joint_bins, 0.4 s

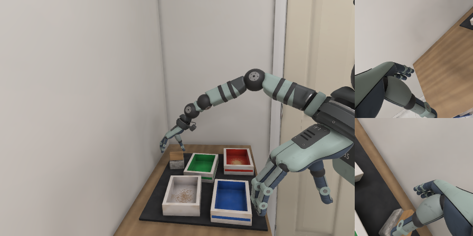R joints 124 34 11 65 9 -23 -39, 653 -410 119, 0 0 -100, 100 2 0, 81, tips 13 -10 103, 18 89 104, 3 90 105, -11 90 102. L joints 170 -20 -49 118 -51 -25 -2, 433 296 330, 0 0 -100, -100 0 0, 81, tips 13 10 103, 18 -89 104, 3 -89 105, -11 -90 102. Torso joints 725. Base. Camera 579 604 547, 4 -96 -26, -100 -3 -7

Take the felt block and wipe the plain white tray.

129 140 121 122 121 120 119 255 128 128 128 128 128 128 128 128 128 128 128 128 128 129 128 128 128 128 128 255 128 128 128 128 128 128 128 128 128 128 128 128 128 128 128 128
